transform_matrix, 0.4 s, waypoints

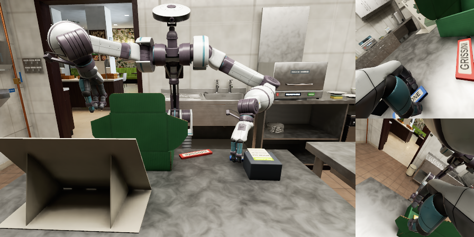R 679 -267 292, 1 0 -100, -100 -1 -1, 32, tips 21 32 153, 30 84 154, 5 84 154. L 565 344 20, 0 0 -100, -93 38 0, 36, tips 21 -27 153, 30 -84 155, 5 -83 154. Base. Camera 1434 117 453, -96 -6 -27, -6 100 -1
right matrix: 0.006 -1.000 0.011 0.679 -1.000 -0.006 0.004 -0.267 -0.004 -0.011 -1.000 0.292; gripper: 0.032; thumb: 0.021 0.032 0.153; index: 0.030 0.084 0.154; middle: 0.005 0.084 0.154
left matrix: -0.378 -0.926 0.003 0.565 -0.926 0.378 0.005 0.344 -0.006 -0.001 -1.000 0.020; gripper: 0.036; thumb: 0.021 -0.027 0.153; index: 0.030 -0.084 0.155; middle: 0.005 -0.083 0.154
base: 0.000 0.000 0.000

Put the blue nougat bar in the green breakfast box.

right matrix: 0.006 -1.000 0.011 0.680 -1.000 -0.006 0.004 -0.267 -0.004 -0.011 -1.000 0.292
left matrix: -0.377 -0.926 0.003 0.565 -0.926 0.377 0.006 0.344 -0.007 -0.001 -1.000 0.019; gripper: 0.026; thumb: 0.021 -0.030 0.153; index: 0.030 -0.080 0.155; middle: 0.005 -0.075 0.154
